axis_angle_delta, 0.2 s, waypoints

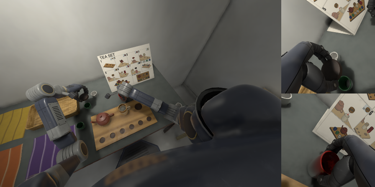R 513 -67 61, 0 0 -100, 100 0 0, 49, tips 15 12 125, 24 76 126, 6 76 125, -10 40 59, -21 40 53. L 559 177 143, 0 0 -100, -82 57 0, 48, tips 16 -15 124, 24 -78 125, 7 -78 125, -10 -43 56, -22 -42 51. Base. Head -25 56. Camera 96 -30 675, 50 -23 -83, -42 -91 0

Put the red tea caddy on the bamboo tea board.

right position: -0.1 -0.3 2.3; rotation: 0.04 -0.17 -0.99 0.2; gripper: 3.4; thumb: 0.1 1.9 -0.2; index: -0.1 -0.9 -0.1; middle: 0.0 -0.9 -0.2; ring: 0.0 0.1 -0.1; little: 0.0 0.1 -0.1
left position: 0.0 0.0 0.0; gripper: 3.3; thumb: 0.1 -1.8 -0.3; index: -0.1 0.9 -0.2; middle: 0.0 0.9 -0.3; ring: 0.0 0.0 0.0; little: 0.0 0.0 0.0
